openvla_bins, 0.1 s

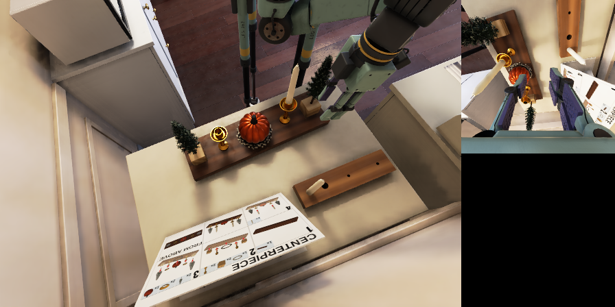R 227 -114 495, -8 39 92, 15 92 -37, 42. Base. Camera 754, -12 -36 -93

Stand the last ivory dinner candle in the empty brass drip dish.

129 147 129 126 121 126 90 128 128 128
